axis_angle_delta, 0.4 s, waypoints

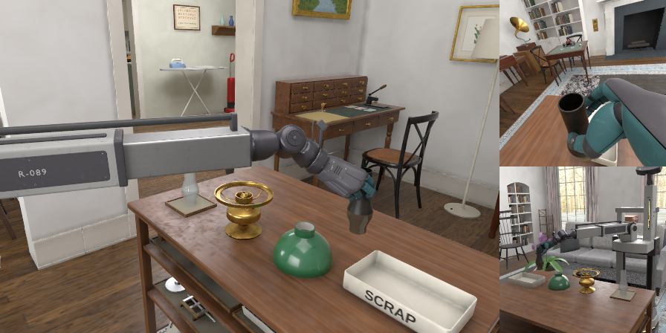R 888 -349 1036, 75 4 -66, 5 -100 0, 34, tips 15 19 122, 23 68 122, 6 67 123, -8 29 64, -17 31 56. Base. Camera 161 -825 1384, 58 74 -34, 79 -61 2

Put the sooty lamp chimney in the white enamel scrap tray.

position: 2.4 -9.3 -5.1; rotation: 0.05 0.03 -1.00 4.4; gripper: 1.9; thumb: 0.1 1.5 -0.3; index: -0.1 -0.5 -0.1; middle: -0.1 -1.0 -0.3; ring: 0.0 0.0 -0.1; little: 0.0 0.0 0.1
